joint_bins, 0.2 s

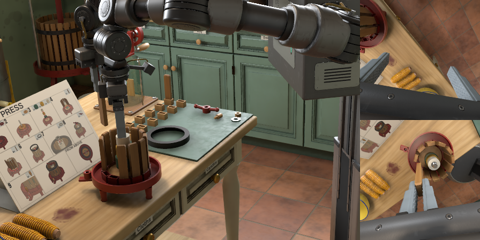R joints 110 -1 -123 54 -74 36 30, 646 -104 345, 0 0 -100, -91 -42 0, 11. L joints 110 14 -113 80 -75 23 155, 594 152 331, 0 0 -100, 0 100 0, 110. Torso joints 850. Base. Camera 573 1552 916, -8 -92 -39, -99 12 -6

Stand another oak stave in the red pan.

119 115 119 107 131 134 124 0 128 127 128 127 128 128 128 255 128 128 128 128
